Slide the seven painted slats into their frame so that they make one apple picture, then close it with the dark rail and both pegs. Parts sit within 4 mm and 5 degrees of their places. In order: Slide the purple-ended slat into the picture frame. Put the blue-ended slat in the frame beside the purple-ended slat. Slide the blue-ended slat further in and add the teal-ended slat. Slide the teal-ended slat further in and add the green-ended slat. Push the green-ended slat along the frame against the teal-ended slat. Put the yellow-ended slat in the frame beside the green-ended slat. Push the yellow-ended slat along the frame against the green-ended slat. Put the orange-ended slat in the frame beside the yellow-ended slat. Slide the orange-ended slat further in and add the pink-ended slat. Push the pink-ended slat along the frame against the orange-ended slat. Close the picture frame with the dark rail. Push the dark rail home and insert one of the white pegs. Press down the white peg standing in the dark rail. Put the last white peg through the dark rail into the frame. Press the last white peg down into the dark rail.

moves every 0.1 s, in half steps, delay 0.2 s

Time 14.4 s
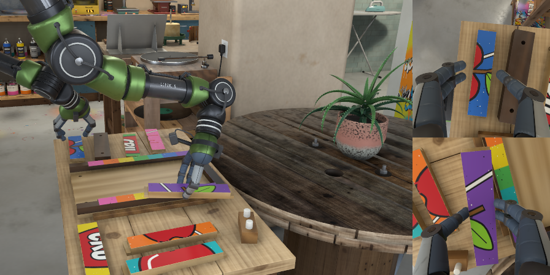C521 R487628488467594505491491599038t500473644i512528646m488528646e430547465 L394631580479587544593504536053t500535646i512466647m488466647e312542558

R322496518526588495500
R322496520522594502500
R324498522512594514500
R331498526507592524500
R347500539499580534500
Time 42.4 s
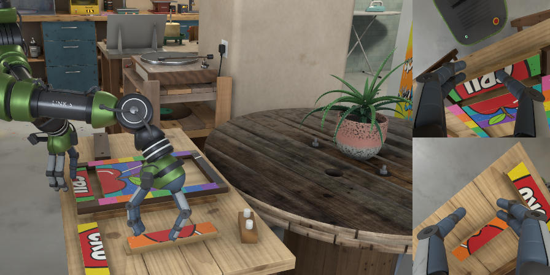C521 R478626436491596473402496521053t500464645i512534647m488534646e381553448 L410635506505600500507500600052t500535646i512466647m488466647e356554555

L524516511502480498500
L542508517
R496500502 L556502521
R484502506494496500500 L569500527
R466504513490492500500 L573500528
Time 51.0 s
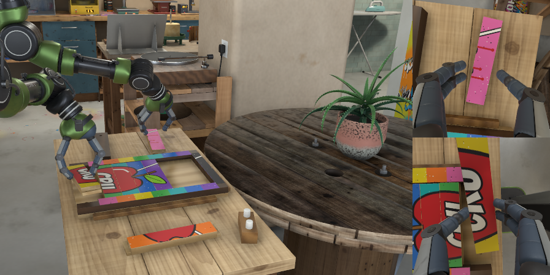C521 R421628504513590459408495461038t500473644i512528647m488529646e398553437 L457631600482592535592503538053t500536646i512466647m488466647e370553555

hold
R494498512500504500500t500531487i500471489
hold
hold
R498500498
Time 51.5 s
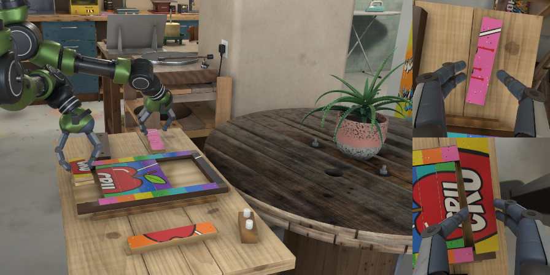C521 R417628515511590457406496467038t500473644i512528646m488529646e398554450 L457631600482592535592503538053t500536646i512466647m488466647e370553555

hold
R500508500502502502500
R502520502502504504500
R502532502504504506500
R502538500506502506500
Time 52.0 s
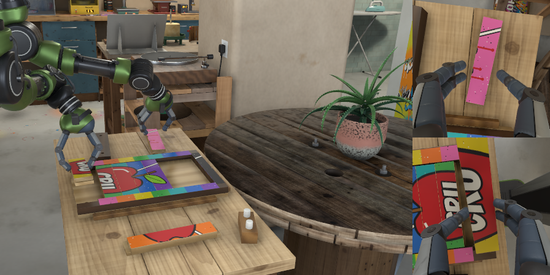C521 R417629515510590457405496468038t500473644i512528646m488529646e398554450 L457631600482592535592503538053t500536646i512466647m488466647e370553555

R500536500506502504500
R498528504506500502500
R496524504508500502500
R496520502512500504500
R498520498516500506500
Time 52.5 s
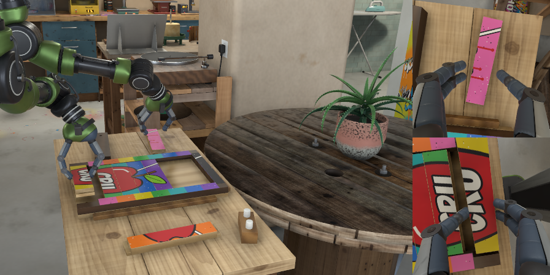C521 R417635516507591460405494469038t500473644i512528646m488529646e398554451 L457631600482592535592503538053t500536646i512466647m488466647e370553555

R500520494518500508500
R502516494516500506500
hold
hold
hold
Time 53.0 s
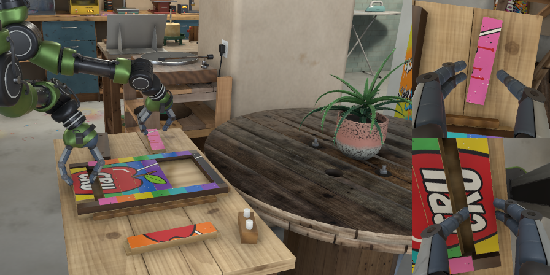C521 R417639516503595470405493469038t500473644i512528646m488529646e398554447 L457631599482592535592503538053t500536646i512466647m488466647e370553555

hold
Rt500524492i500478493m500477493
R498500498500500500500t500508498i500492498m500492498
R498498498t500499500i500501500m500501500
R498498498502502498500t500498500i500502500m500502500
R496492500510508490500t500497500i500503500m500503500
R494486500520518480500t500497500i500504500m500504500
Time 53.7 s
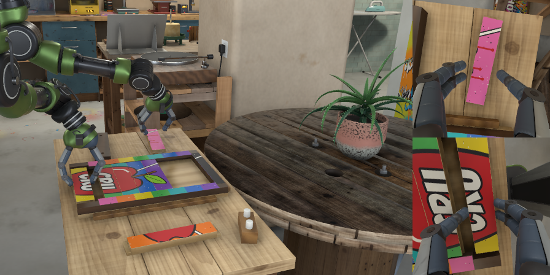C521 R417639516503596471405494469041t500471644i512529647m488530646e398554446 L457631600482592535592503538053t500536646i512466647m488466647e370553555

R488482492529542475500t500497500
R482480484536568477500i500503500m500502500
R475484475536592487500t500498501
R473486469532608497500t500498501
R471492463532616503500t500498501
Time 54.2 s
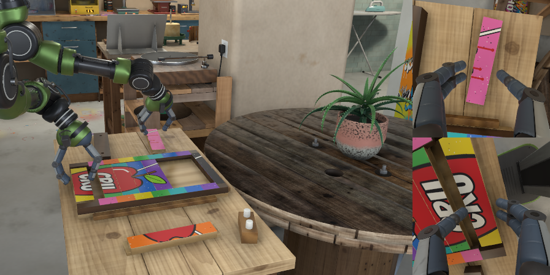C521 R415637515510598485401509493049t500468644i512533647m488534646e398554442 L457631600482592535592503538053t500536646i512466647m488466647e370553555

R469492463530618503500
R469496463530616499500t500499500
R473502467526608495500
R485514476518586494500t500499500
R500524490508560494500
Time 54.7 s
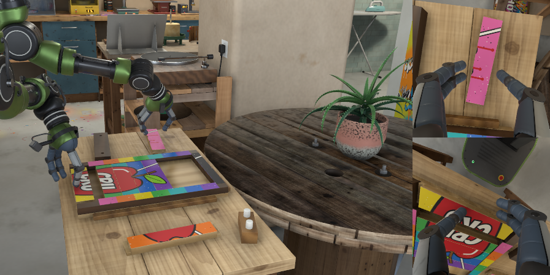C521 R409635508504600502424501565051t500465645i512534647m488534646e399553437 L457631600482592535592503538053t500536646i512466647m488466647e370553555

R516524502502534496500
R530516511
R548506519
R562502523
R573500526
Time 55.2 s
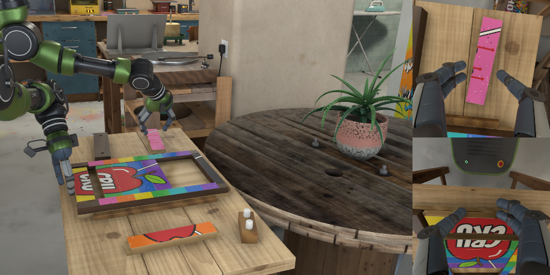C521 R411639507509599506451499587052t500465645i512534647m488534646e398553438 L457631600482592535592503538053t500536646i512466647m488466647e370553555

R577498528
R571498527
R558496523
R536482513
R518464504
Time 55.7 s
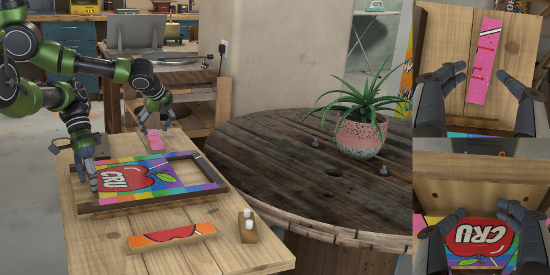C521 R425639513508600505451499587052t500465645i512534647m488534646e397554445 L457631600482592535592503538053t500536646i512466647m488466647e370553555

R516446484498502504500
R527440461494504508500
R553452437490506516500
R578474416488506522500
R598490404487508526500
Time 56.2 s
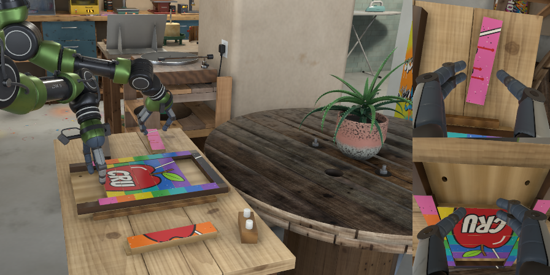C521 R431631511506600504452499588052t500465645i512534647m488534646e396554444 L457631600482592535592503538053t500536646i512466647m488466647e370553555

R608500398487508528500
R612502396487508528500
R612504394487508530500
R612504392485510530500
R612504392485510530500
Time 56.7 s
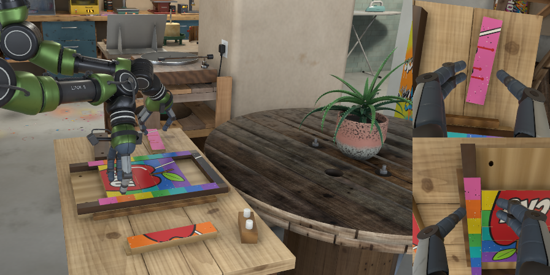C521 R450629492487599496457498590052t500465645i512534647m488534646e395554445 L457631600482592535592503538053t500536646i512466647m488466647e370553555

R612504394485510530500
R612504394487508528500
R606504400489506526500
R596504406490504522500
R578502424492502520500
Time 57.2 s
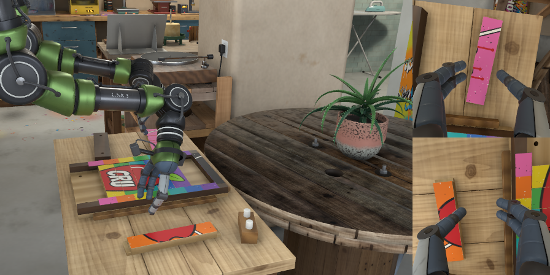C521 R471630472466593489463497593052t500465645i512534647m488534646e408553455 L457631600482592535592503538053t500536646i512466647m488466647e370553555

R559502443494500516500
R537500465
hold
R506498494498500502500
R500498498
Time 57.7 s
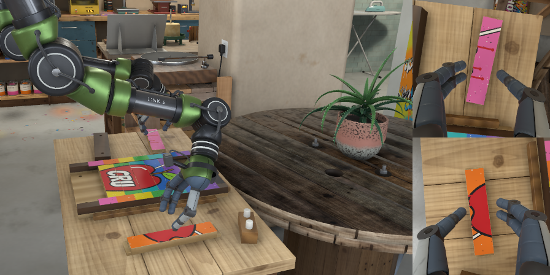C521 R484631459454588486465496594052t500465645i512534647m488534646e426549459 L457631599482592535592503538053t500536646i512466647m488466647e369553555

hold
hold
R498514500504498488500
R496528500508496478500
R494542500511496472500
R494546500513496472500
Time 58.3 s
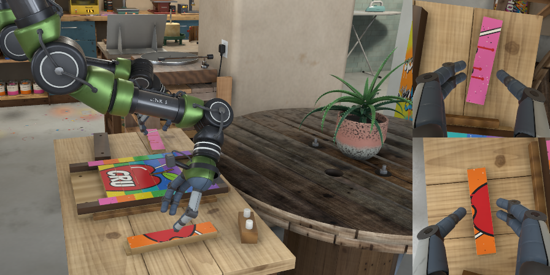C521 R485631458454588486465497594052t500465645i512534647m488534646e428549459 L457631599482592535592503538053t500536646i512466647m488466647e369553555

R494546500511496474500
R496540500510496480500
R496526500
R498514500
hold
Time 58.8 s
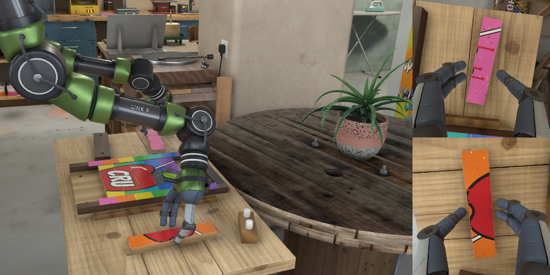C521 R484640458471595491462496592052t500465645i512534647m488534646e418552456 L457631599482592535592503538053t500536646i512466647m488466647e369553555

R498500500500500498500
hold
hold
Rt500504500i500496500m500496500
Rt500505500i500495500m500495500
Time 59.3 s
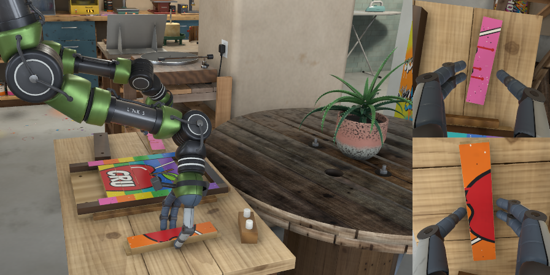C521 R484642459473596492461496592052t500465645i512534647m488534646e417552456 L457631599482592535592503538053t500536646i512466647m488466647e370553555

Ri500495500
Rt500505500i500495500m500495500
Rt500505500i500495500m500495500
Rt500499500i500499500
Rt500507498i500495499m500495499
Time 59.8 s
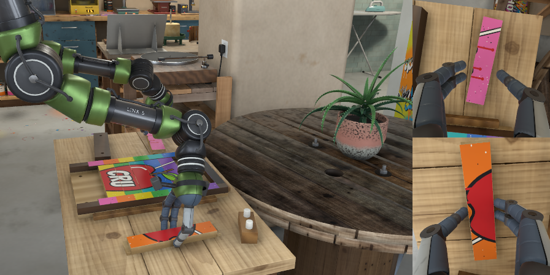C521 R484642459474596492461497592042t500470646i512529647m488529647e417552456 L457631599482592535592503538053t500536646i512466647m488466647e370553555

Rt500520493i500485496m500486496
Rt500533486i500476492m500477492
Rt500534485i500473490m500474491
R498496498i500472490m500473490
R500482498498506504500m500472490
R498464500498512506500
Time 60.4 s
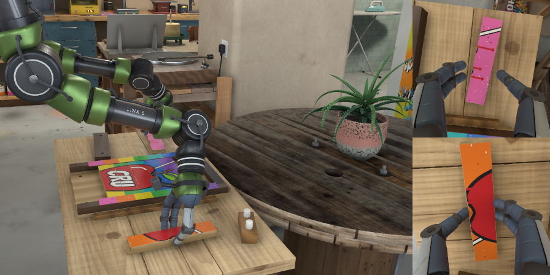C521 R484642459474596492461497592038t500473644i512528647m488528646e417552456 L457631599482592535592503538053t500536646i512466647m488466647e370553555

R492436504498528508500
R476418513500540506500
R445424529504552506500
R409444550512558504500
R381468565518562502500
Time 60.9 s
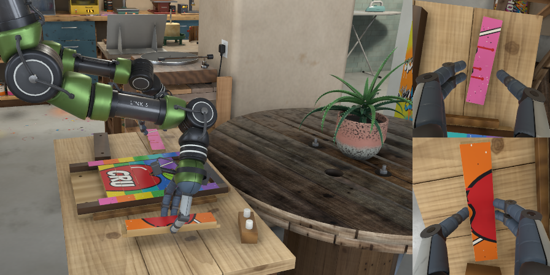C521 R483633460469595496475496597038t500473644i512528647m488528646e417552455 L457631599482592535592503538053t500536646i512466647m488466647e370553555

R366484575524566495500
R360494577526572493500
R356498579528578491500
R356498579526584497500
R356498579524588503500
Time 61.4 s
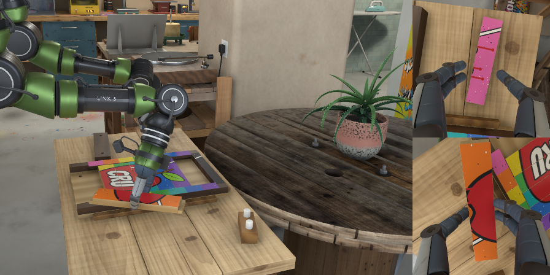C521 R460627473476595521518483597038t500473644i512528647m488528646e400554450 L457631599482592535592503538053t500536646i512466647m488466647e369553555

R360500581518588514500
R368500583513584524500
R384500584505576532500
R402500588499566536500
R424502590495556536500
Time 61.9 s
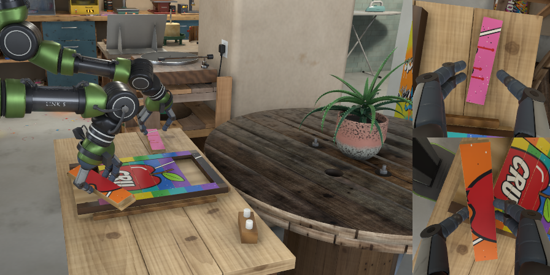C521 R434627490491590542568475569038t500473644i512528647m488528646e378552440 L457631599482592535592503538053t500536646i512466647m488466647e370553555

R440504589493546530500
R458504579493536524500
R467502563492528516500t500531487i500471489
R479502540496518510500
R488500522498510506500
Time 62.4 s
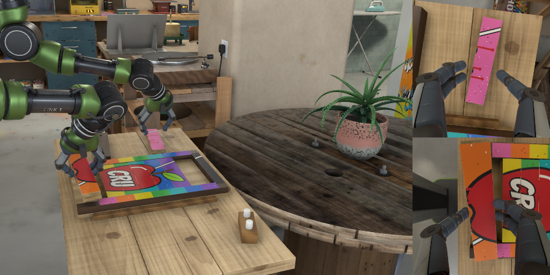C521 R421628507487590542591493542038t500473644i512528647m488528646e381551435 L457631600482592535592503538053t500536646i512466647m488466647e370553555

R494500508
hold
hold
hold
R498508496500502496500 L500516500496504500500
R498520494498504490500 L500532500492506498500
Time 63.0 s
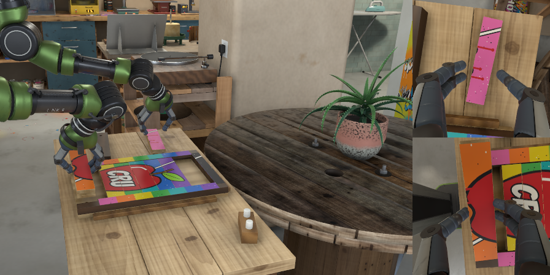C521 R419628510487590542593497536038t500473644i512528646m488528646e384552436 L457631599482592535592503538053t500536646i512466647m488466647e370553555

R496530494496504490500 L498546500488508496500
R498536496494504492500 L498548500486506494500
R500532496494502496500 L498544500486504494500
R500528494494500496500 L498536500486502494500
R500524496490500496500 L498524500
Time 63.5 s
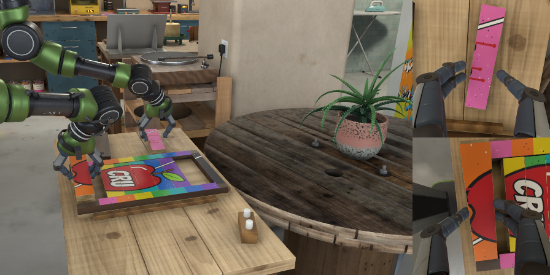C521 R419633510492591540594494534038t500473644i512528646m488528646e383552435 L457638599485594530594504535053t500536646i512466647m488466647e371553556

R498522498486500494500
R498522504484500492500
R496520504484500492500 L498500500
R498514504488500494500
hold
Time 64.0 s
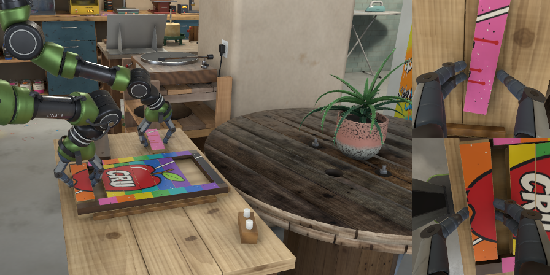C521 R419638509495595532594493535038t500473644i512528646m488528646e386552436 L457642599487596525594504534053t500536646i512466647m488466647e372553557

hold
R498500500
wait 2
Rt500516496i500485496m500485496 Lt500492500i500505500m500505500
Rt500499500i500499500m500499500 L500500498500502500500t500490500
R498498498t500499500i500501500m500501500 Lt500495500i500505500m500505500
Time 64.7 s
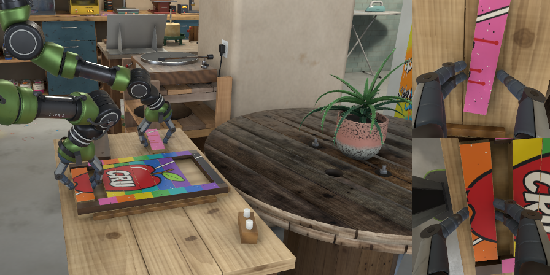C521 R419639510496596528593493535038t500473644i512528646m488528646e388553437 L457642600487596525594504534053t500536646i512466647m488466647e372553557

R498496498500500498500t500498500i500503500m500503500 Lt500501500i500506500m500506500
R494492500500494484500t500498500i500504500m500504500 L498500500t500499500i500501500m500501500
R490488500499486470500t500497500i500504500m500504500 Lt500484496i500510498m500510498
R484484500499464456500 Lt500470489i500518494m500518494
R478482498499440450500 Lt500463483i500526490m500527490
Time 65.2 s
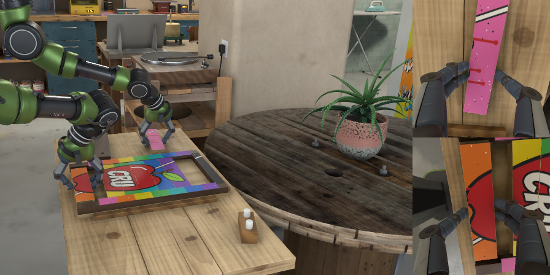C521 R419639510498596528593492536044t500469644i512531647m488531647e388553436 L457642599487596525594504533043t500531646i512472647m488471647e372553557

R476486495497414458500t500498501m500502500 Lt500466484i500527490
R476490493491396470500t500498501i500501500 L498496500500498500500i500528490m500529490
R478496488488386480500t500498501m500501500 L500484500502490500500
R476498487484382482500 L500468498506480502500
R476500487486382482500 L498442494510468506500
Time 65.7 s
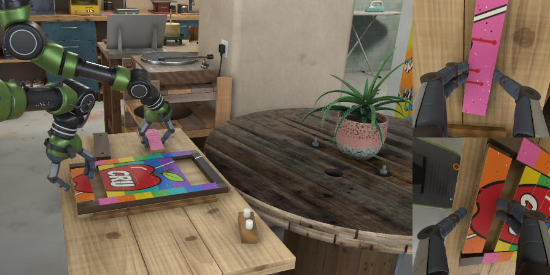C521 R415636509513595530565469569051t500466645i512533647m488534647e390551429 L457642599487596525594504533038t500526644i512472647m488470647e372553557

R476502487488382480500 L494422486512454510500
R476504487486384478500 L479424468510440512500
R478508488477390476500 L465438445508428512500
R484512496465414477500 L448462423502418508500
R494514504460442477500 L438478409500408506500
